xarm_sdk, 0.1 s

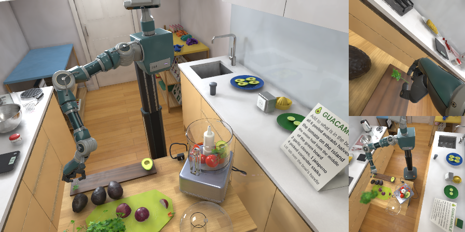R 310 -619 18, 0 0 -100, -32 -95 0, 13, tips 18 27 107, 18 66 108, 6 43 74, -10 41 66, -22 39 59. Base. Camera 1235 -526 886, -73 39 -56, 51 86 -7
arm.set_servo_cartesian([310.1, -619.2, 17.8, -179.9, 0.0, -18.5])
arm.set_gripper_position(117)
arm.move_thumb(17.5, 26.7, 106.6)
arm.move_index(17.5, 66.4, 108.0)
arm.move_middle(6.5, 43.4, 73.7)
arm.move_ring(-9.9, 40.5, 65.7)
arm.move_little(-21.5, 39.4, 59.4)
base.move(0.0, 0.0, 0.0)

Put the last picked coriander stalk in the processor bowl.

arm.set_servo_cartesian([308.0, -618.1, -4.3, -179.9, 0.1, -18.5])
arm.set_gripper_position(113)
arm.move_thumb(17.2, 26.2, 106.3)
arm.move_index(17.5, 66.4, 107.9)
arm.move_middle(6.5, 43.4, 73.8)
arm.move_little(-21.1, 39.5, 59.3)
